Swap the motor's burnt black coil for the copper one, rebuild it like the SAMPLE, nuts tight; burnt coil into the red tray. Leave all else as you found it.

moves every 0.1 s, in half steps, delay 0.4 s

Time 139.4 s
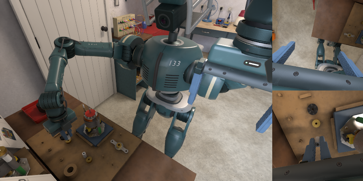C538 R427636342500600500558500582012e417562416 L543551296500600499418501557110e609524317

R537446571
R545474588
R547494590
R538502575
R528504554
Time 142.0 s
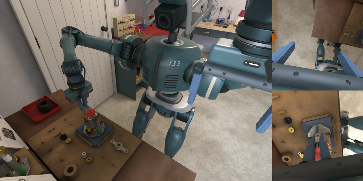C538 R440626370500600501557499582012e415561440 L543551296500600499418501557110e609524317

hold
hold
R500502500500500500516
hold
hold
hold
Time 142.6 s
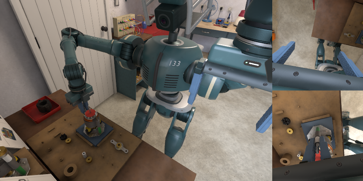C538 R441628370500600501557499582012e415562440 L543551296500600499418501557110e609524317

R500484500
R500458500500502500500
R500434498e508472505
R500422494
R502436476
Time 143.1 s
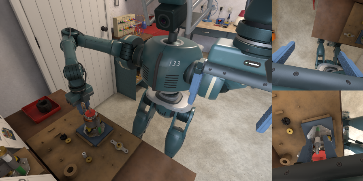C538 R441627370500600501557499582028e415561440 L543551296500600499418501557110e609524317

R506468446
R510492419
R511500405
R512502399
R512508401500500500500e524490402
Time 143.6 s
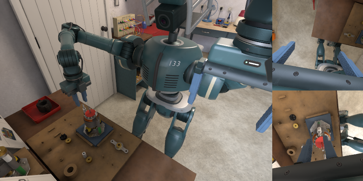C538 R441612364500600500558500581028e417554435 L543551297500600499418501557110e609524317

R511526407e525500410
R510550417e522516419
R507572438
R503590464
R501600486
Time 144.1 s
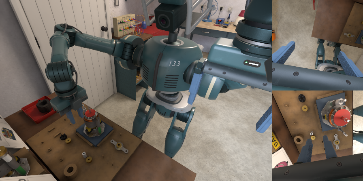C538 R445615336500600501558499581028e422552409 L543551296500600499418501557110e609524317

R500602498
R500588500
R500568500
R500542502
R500518502
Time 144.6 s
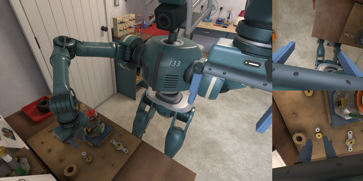C538 R446640329500600501558499581028e424563398 L543551296500600499418501557110e609524317

hold
hold
R500518500
R500536500e503512492
R500542500e503516492
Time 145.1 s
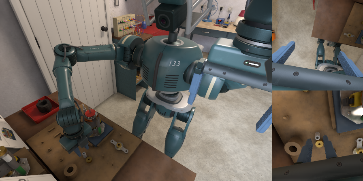C538 R446648329500600501558499581028e423568397 L543551296500600499418501557110e609524317

R500534500e503514492
R500520500
hold
hold
R500500500500500500472
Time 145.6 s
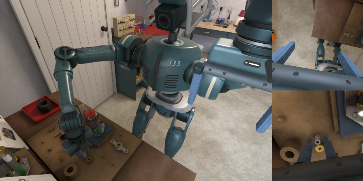C538 R446655329500600501558499581028e424571395 L543551296500600499418501557110e609524317

hold
hold
hold
hold
hold
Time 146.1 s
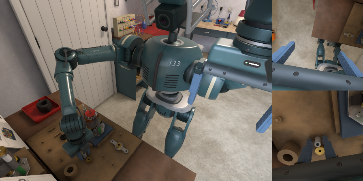C538 R446656329500600501558499581018e424571395 L543551296500600499418501557110e609524317

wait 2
R500468500
R500436500
R500410500
R500398500
R500392498
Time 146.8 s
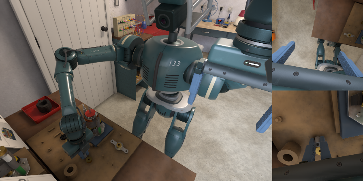C538 R446654329500600501558499581013e424570395 L543551296500600499418501557110e609524317

R500394500
R503396510e506448521
R510400523
R522420550
R532448575
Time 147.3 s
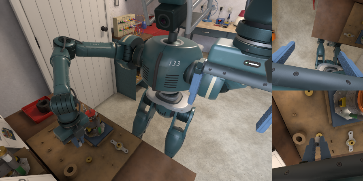C538 R446624329500600501558499581013e424558400 L543551296500600499418501557110e609524317

R539476591500500498500
R541494593e485490569
R536502579
R526504558
R514504529
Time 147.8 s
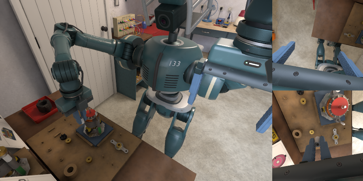C538 R452609344500600500558500581013e422549413 L543551296500600499418501557110e609524317

R505502508
hold
hold
hold
R498512500504500498500
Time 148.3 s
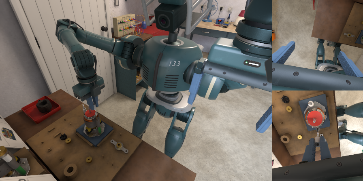C538 R458609357501600501558499581013e420548422 L543551296500600499418501557110e609524317

R498526500506500496500
R498530500504500496500
R500526500
R500524498
R498526498
R498526498
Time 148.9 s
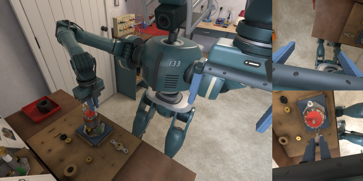C538 R458612357503600504558495581013e420550421 L543551296500600499418501557110e609524317

R498524498
R500526500496500504500
R500528500494500506500
R500530500494500504500e498504500
R500528502
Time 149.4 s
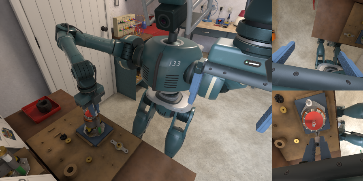C538 R458620357503600504558495581013e419553419 L543551297500600499418501557110e609524317

R500524502500500500500
R502518500
hold
R500502500
hold
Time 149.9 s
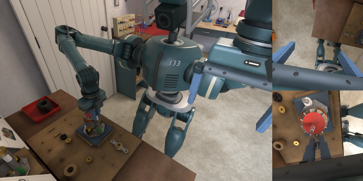C538 R458627357501600501558499581013e418555419 L543551296500600499418501557110e609524317

hold
R500502500500500500515
hold
hold
hold
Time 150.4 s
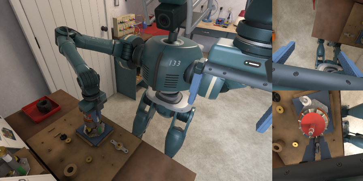C538 R458628357501600501558499581013e418555419 L543551296500600499418501557110e609524317

R500482500
R500454500
R500432498500500500527
R504424496
R523438484e517464483
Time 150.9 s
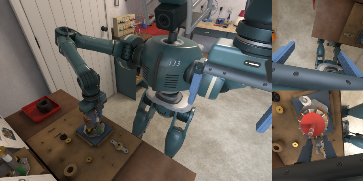C538 R458627357501600501558499581028e418555419 L543551296500600499418501557110e609524317

R553468464e526466448
R576494450e534476418
R587508444e539484409
R578526448e539496413
R565554457e532514424
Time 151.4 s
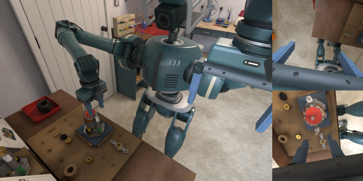C538 R463611353500600501558499581055e422547416 L543551297500600499418501557110e609524317

R542582473e521530441
R519598487e507540460
R504604498498500498500e498548472
R500606502e496552476
R500594502
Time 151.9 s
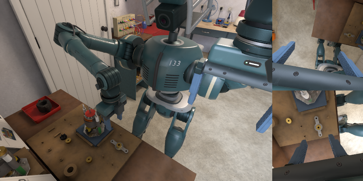C538 R482622342500600501558499581055e431548394 L543551296500600499418501557110e609524317

R500574500
R500546500
R500518500
hold
hold
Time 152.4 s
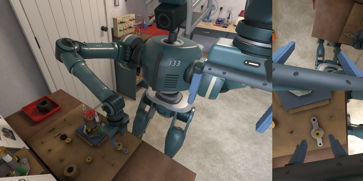C538 R483649342501600501558499581055e431561387 L543551296500600499418501557110e609524317

hold
R498518500
R500534500
R500538500
R500530500
R500518500
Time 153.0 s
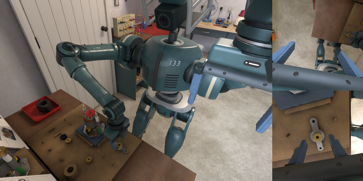C538 R483651341501600500558499581055e431563386 L543551296500600499418501557110e609524317

hold
hold
R500500500500500500473
hold
hold
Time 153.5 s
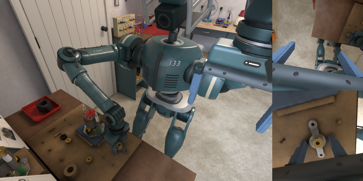C538 R483658341501600501558499581055e432567384 L543551296500600499418501557110e609524317

hold
hold
hold
hold
hold
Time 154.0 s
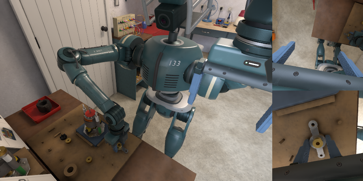C538 R483658341501600500558499581039e432567384 L543551296500600499418501557110e609524317

R500468500
R500436500
R500410500e498444522
R500398500
R500392500
R498392500
R494394504
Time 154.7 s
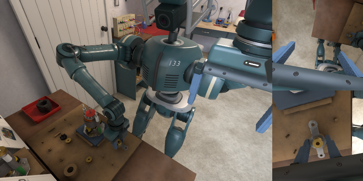C538 R483644341501600500558499581039e431560387 L543551296500600499418501557110e609524317

R487398509502500502500
R466418527
R442444548e468480578
R423472560e459498593
R417492566e458514599
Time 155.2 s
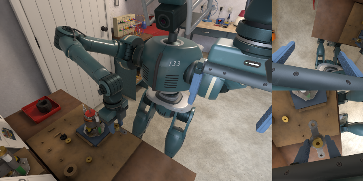C538 R481615343500600501558499581039e431547396 L543551296500600499418501557110e609524317

R417502568e462524601
R421500566e470526598
R434500553e480526581
R451502538e490520557
R474500520
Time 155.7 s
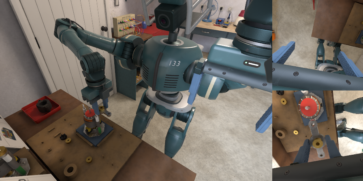C538 R460610359501600501558499581039e421547421 L543551296500600499418501557110e609524317

hold
R500500500
hold
hold
hold
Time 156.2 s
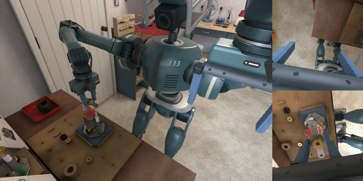C538 R451610366500600501558499581039e418552434 L543551296500600499418501557110e609524317

R493506489
R487512481
R489518485
R496522496
R500526500
R500526500
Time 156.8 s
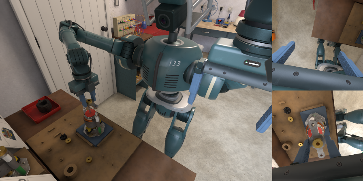C538 R450611364500600501558499581039e418552432 L543551296500600499418501557110e609524317

R500526498504500496500
R498526498509500493500
R498524498508500495500
R498520498502500498500
R500516500494500504500
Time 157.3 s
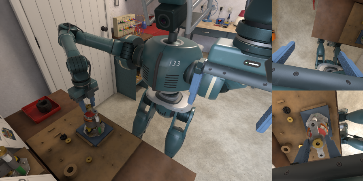C538 R449619363502600503558496581039e417555431 L543551296500600499418501557110e609524317

R500512502489500507500
R500506502492500505500
hold
R500502500
hold
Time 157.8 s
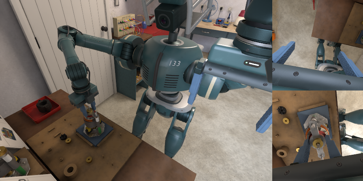C538 R449623364501600501558499581039e416557430 L543551296500600499418501557110e609524317

R500500500500500500500
hold
hold
hold
R500500500500500500516
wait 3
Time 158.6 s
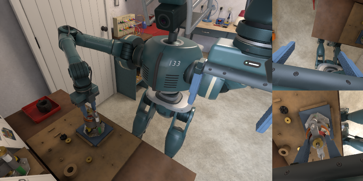C538 R449623364501600500558499581040e416557431 L543551296500600499418501557110e609524317

R500498500
R500478500
R500450500500500500483
R500434494
R501432484
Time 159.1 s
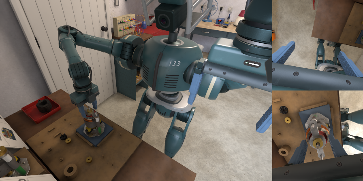C538 R449623364501600500558499581055e416557431 L543551296500600499418501557110e609524317

R501454456
R504482424e516476427
R507500402e521482407
R508504394e525492404
R506514398e529502406
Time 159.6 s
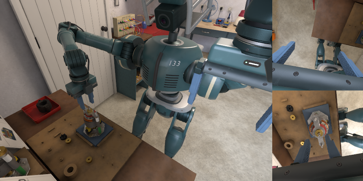C538 R449608359500600500558500581038e418552428 L543551297500600499418501557110e609524317

R506528402
R506556420
R504582442
R500598470
R499606490
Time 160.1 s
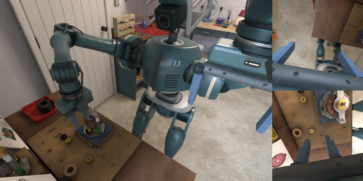C538 R451611332501600501558499581038e425550403 L543551296500600499418501557110e609524317

R498608498
R500606500e499542486
R500586502
R500564502
R500536500
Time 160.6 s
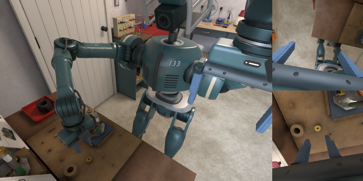C538 R452637324501600501558499581038e427563393 L543551296500600499418501557110e609524317

R500514500
hold
hold
R500514500
R500530500
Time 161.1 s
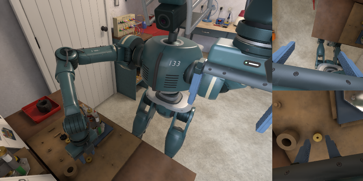C538 R452651325500600500558500581038e427569391 L543551296500600499418501557110e609524317

R500534500
R500528500
R500514500
R500504500
hold
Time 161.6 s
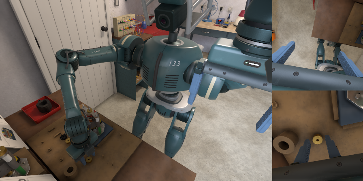C538 R452657325501600500558500581038e427572390 L543551296500600499418501557110e609524317

R500500500500500500475
hold
hold
hold
hold
hold
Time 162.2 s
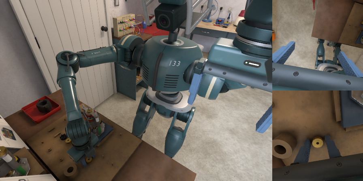C538 R452658325500600500558500581031e427573390 L543551296500600499418501557110e609524317

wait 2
R500468500
R500434500
R500406498
R500394500502496500500
R498388500502474500500
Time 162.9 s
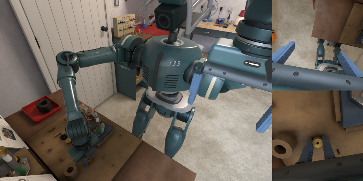C538 R452654325500600500558500581024e427572390 L543551296500600499418501557110e609524317

R500388502500448500500
R503392512500424500500e500454522
R506400527500406500500e496458530
R507426543500396500500e487478537
R508454555502392500500e483490543
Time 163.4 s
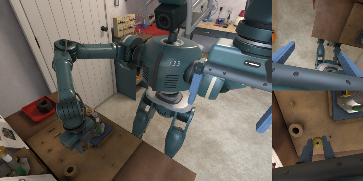C538 R452625325500600500534500594024e426560395 L543551296500600499418501557110e609524317

R511474563502392500500
R515484569502392500500
R516494579502392500500
R518498584500396498500e477512562
R514498573500414498500e484508555
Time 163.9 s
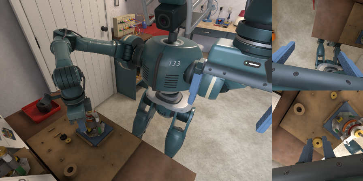C538 R454610337500600500450500587024e423554406 L543551296500600499418501557110e609524317

R510498553502436500500
R506500529502464500500
hold
hold
hold
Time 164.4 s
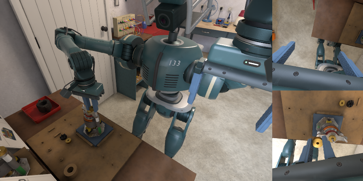C538 R458609357501600501401500516024e417557420 L543551296500600499418501557110e609524317

hold
R500522500
R500542500
R500544500
R502536500
R502528500
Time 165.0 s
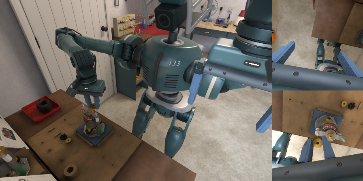C538 R458610357501600501401501514024e417558420 L543551296500600499418501557110e609524317

R500522500
R500512500
R500504500
hold
hold
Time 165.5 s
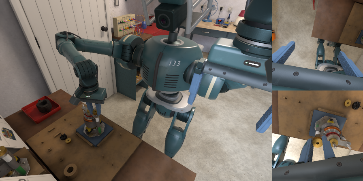C538 R458620357501600501401501515024e416562420 L543551296500600499418501557110e609524317

R500500500500546500500e502490502
R500500500500592500500
R500500500500610500500
R502500500500612500500e502490500
R502500500500612500500
R502500500500612500500e504486500
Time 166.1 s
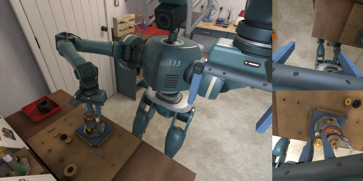C538 R458620357501600501411500546024e416561420 L543551296500600499418501557110e609524317

R502500500500614500500
R502500500500614500500
R502500500500612500500e504484498
R502500498500612500500
R502500498500612500500
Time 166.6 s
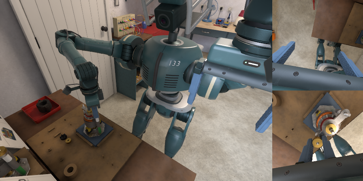C538 R458620357501600501495499600024e417558420 L543551296500600499418501557110e609524317

R502500498500612498500e506486498
R502500498500612498500
R502500498500612500500
R502500498500612500500e506484498
R502500498500614500500
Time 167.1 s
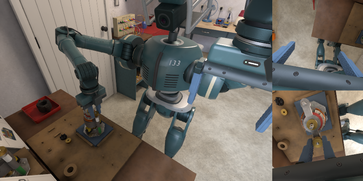C538 R458620357500600501584499554024e418554420 L543551296500600499418501557110e609524317

R500500498500614500500
R500500498500612498500e506484500
R500500498500612500500
R500500498500612500500
R500500498500612500500e506484500
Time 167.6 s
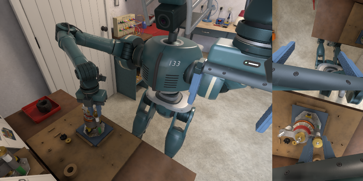C538 R458620357500600501589500454024e419551420 L543551296500600499418501557110e609524317

R500500500500612500500
R500500500500614500500e510478501
R500500500500598500510
R500500500500516500509
R500500500500430500500
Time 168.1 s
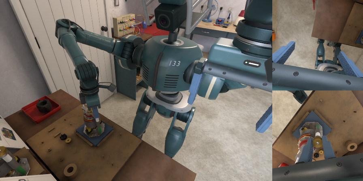C538 R458620357501600501515501401023e421546420 L543551296500600499418501557110e609524317

R500500500500388500500
R500500500500380500500e492516501
R500500500500380500500
R500500500500380500500
R500500500500380500500e492518501
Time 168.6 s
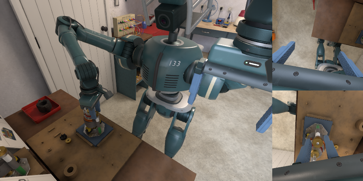C538 R458620357501600501501501400032e421547420 L543551296500600499418501557110e609524317

R498500500500380500500
R500500500498380500500e496512502
R500500500500380500500
R500500500500380500500
R500500500500380500500
